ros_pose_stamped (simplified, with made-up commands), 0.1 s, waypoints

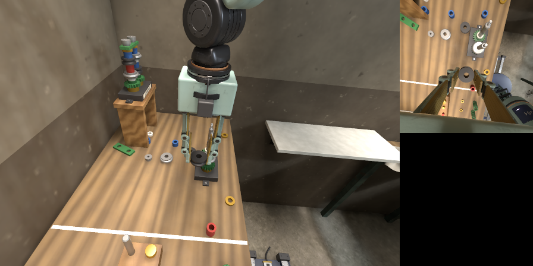R 625 271 190, 0 0 -100, -48 -88 0, 47. Base. Camera 301 462 566, 68 -39 -62, -44 -89 8
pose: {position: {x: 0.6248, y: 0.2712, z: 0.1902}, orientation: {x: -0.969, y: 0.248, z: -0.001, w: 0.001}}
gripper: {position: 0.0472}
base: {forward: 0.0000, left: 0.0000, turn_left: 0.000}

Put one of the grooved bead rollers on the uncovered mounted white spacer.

pose: {position: {x: 0.6585, y: 0.2398, z: 0.2419}, orientation: {x: -0.970, y: 0.244, z: -0.001, w: -0.001}}
gripper: {position: 0.0350}
base: {forward: 0.0000, left: 0.0001, turn_left: 0.000}
